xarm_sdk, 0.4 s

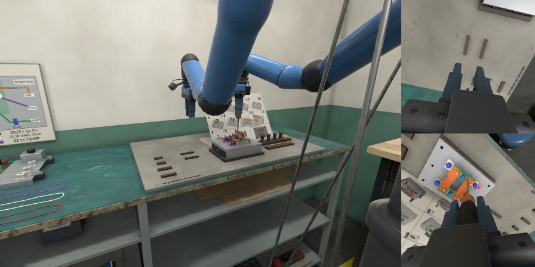R 560 131 229, 0 0 -100, -95 32 0, 30. L 583 350 217, 7 1 -100, -91 -40 -7, 24. Base. Camera -311 332 386, 96 -3 -28, -3 -100 -1
right.set_servo_cartesian([560.3, 130.7, 229.1, -179.9, 0.1, -108.4])
right.set_gripper_position(270)
left.set_servo_cartesian([582.5, 349.7, 217.0, -175.9, -0.9, -66.6])
left.set_gripper_position(216)
base.move(0.0, 0.0, 0.0)

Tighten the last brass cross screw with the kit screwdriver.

right.set_servo_cartesian([561.1, 131.6, 233.8, -180.0, 0.2, -118.7])
right.set_gripper_position(183)
left.set_servo_cartesian([583.2, 349.9, 216.6, -175.9, -0.9, -66.6])
base.move(0.2, 0.0, 0.0)
